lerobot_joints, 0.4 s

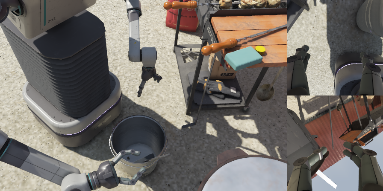R joints 59 48 -76 72 12 51 -31, 702 -182 525, 42 91 0, -82 39 41, 42, tips 0 -30 145, 12 29 146, -12 29 147. L joints 5 39 -38 114 14 -73 136, 374 254 308, 0 0 -100, 0 -100 0, 126, tips 0 75 145, 12 -74 147, -12 -74 147. Torso joints 35. Camera 965 -459 1378, -41 47 -78, 75 66 0
{"right_j1.pos": 59.0, "right_j2.pos": 47.6, "right_j3.pos": -76.1, "right_j4.pos": 71.8, "right_j5.pos": 12.1, "right_j6.pos": 50.5, "right_j7.pos": -31.3, "right_grip.pos": 33, "right_thumb_x.pos": 0.0, "right_thumb_y.pos": -29.7, "right_thumb_z.pos": 145.2, "right_index_x.pos": 11.5, "right_index_y.pos": 29.1, "right_index_z.pos": 146.5, "right_middle_x.pos": -11.5, "right_middle_y.pos": 29.1, "right_middle_z.pos": 146.8, "left_j1.pos": 5.4, "left_j2.pos": 38.5, "left_j3.pos": -37.6, "left_j4.pos": 114.0, "left_j5.pos": 14.0, "left_j6.pos": -72.8, "left_j7.pos": 136.2, "left_grip.pos": 100, "left_thumb_x.pos": 0.0, "left_thumb_y.pos": 75.1, "left_thumb_z.pos": 145.4, "left_index_x.pos": 11.5, "left_index_y.pos": -74.1, "left_index_z.pos": 146.5, "left_middle_x.pos": -11.5, "left_middle_y.pos": -74.1, "left_middle_z.pos": 146.5, "t1.pos": 35.0}

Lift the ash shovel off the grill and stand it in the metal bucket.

{"done": true}
